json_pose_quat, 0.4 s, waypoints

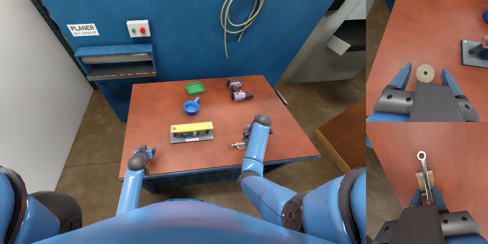R 496 -403 64, 0 0 -100, 99 11 0, 29. L 438 217 75, 64 5 -77, 8 -100 0, 78. Base. Head 0 55. Camera 102 0 845, 57 0 -82, 0 -100 0
{"right": {"position": [0.496, -0.403, 0.064], "rotation": [0.001, -0.666, -0.746, 0.001], "gripper": 0.029}, "left": {"position": [0.438, 0.217, 0.075], "rotation": [0.015, -0.939, -0.035, -0.341], "gripper": 0.078}, "base": [0.000, 0.000, 0.000], "head": [-0.002, 0.962]}

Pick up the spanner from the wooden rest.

{"right": {"position": [0.498, -0.397, 0.024], "rotation": [0.001, -0.672, -0.741, 0.001]}}
